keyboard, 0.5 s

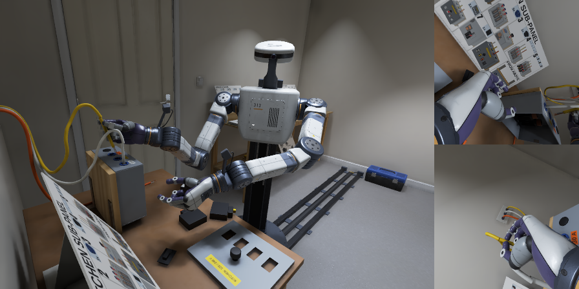R -334 158 617, -50 -30 -81, -86 1 52, 0, tips 18 37 106, 19 54 109, 6 45 62, -10 43 56, -22 41 51. L -135 336 566, -96 4 28, 24 -39 89, 26, tips 15 -19 125, 15 -75 125, 6 -43 74, -10 -40 66, -22 -39 59. Base. Camera 497, 1 32 95, 100 -4 0

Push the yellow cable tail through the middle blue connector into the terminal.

R> r3 w2 k1 j1
